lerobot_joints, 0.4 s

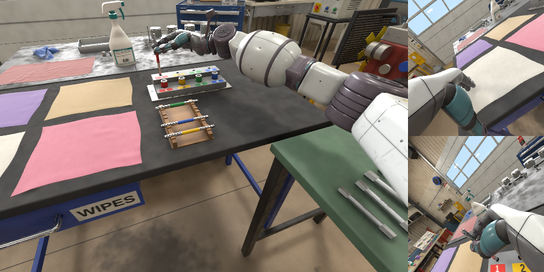R joints 115 36 -72 64 137 -33 20, 1017 -82 1013, -4 97 -24, 100 5 0, 4, tips 22 44 153, 30 68 155, 6 69 155. L joints 34 60 32 117 64 -90 9, 598 579 891, 0 0 -100, -100 0 0, 119, tips 21 13 152, 30 -130 154, 6 -130 154. Torso joints 276. Base. Head -17 41. Camera 259 -25 1233, 72 -22 -66, -30 -96 0
{"right_j1.pos": 114.5, "right_j2.pos": 36.3, "right_j3.pos": -72.0, "right_j4.pos": 64.2, "right_j5.pos": 136.9, "right_j6.pos": -33.3, "right_j7.pos": 20.1, "right_grip.pos": 3, "right_thumb_x.pos": 21.6, "right_thumb_y.pos": 44.3, "right_thumb_z.pos": 152.9, "right_index_x.pos": 29.9, "right_index_y.pos": 68.1, "right_index_z.pos": 154.6, "right_middle_x.pos": 6.4, "right_middle_y.pos": 69.2, "right_middle_z.pos": 154.6, "left_j1.pos": 34.3, "left_j2.pos": 59.7, "left_j3.pos": 31.6, "left_j4.pos": 116.5, "left_j5.pos": 64.3, "left_j6.pos": -90.5, "left_j7.pos": 8.6, "left_grip.pos": 100, "left_thumb_x.pos": 21.4, "left_thumb_y.pos": 13.5, "left_thumb_z.pos": 151.9, "left_index_x.pos": 29.9, "left_index_y.pos": -129.6, "left_index_z.pos": 153.6, "left_middle_x.pos": 5.7, "left_middle_y.pos": -130.1, "left_middle_z.pos": 154.5, "t1.pos": 276.1, "forward.pos": 0.0, "left.pos": 0.0, "turn_left.pos": 0.0, "pan.pos": -17.2, "tilt.pos": 41.2}

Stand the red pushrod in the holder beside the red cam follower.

{"right_j1.pos": 113.6, "right_j2.pos": 36.3, "right_j3.pos": -71.5, "right_j4.pos": 64.3, "right_j5.pos": 136.8, "right_j6.pos": -33.1, "right_j7.pos": 19.4, "right_grip.pos": 0, "right_thumb_x.pos": 24.2, "right_thumb_y.pos": 63.6, "right_thumb_z.pos": 146.5, "right_index_x.pos": 29.2, "right_index_y.pos": 54.5, "right_index_z.pos": 149.3, "right_middle_x.pos": 6.6, "right_middle_y.pos": 62.5, "right_middle_z.pos": 150.8, "left_j1.pos": 34.3, "left_j2.pos": 59.7, "left_j3.pos": 31.6, "left_j4.pos": 116.5, "left_j5.pos": 64.3, "left_j6.pos": -90.5, "left_j7.pos": 8.5, "left_grip.pos": 100, "left_thumb_x.pos": 21.4, "left_thumb_y.pos": 13.5, "left_thumb_z.pos": 151.9, "left_index_x.pos": 29.9, "left_index_y.pos": -129.6, "left_index_z.pos": 153.6, "left_middle_x.pos": 5.7, "left_middle_y.pos": -130.1, "left_middle_z.pos": 154.5, "t1.pos": 276.1, "forward.pos": 0.0, "left.pos": 0.0, "turn_left.pos": 0.0, "pan.pos": -17.2, "tilt.pos": 41.2}
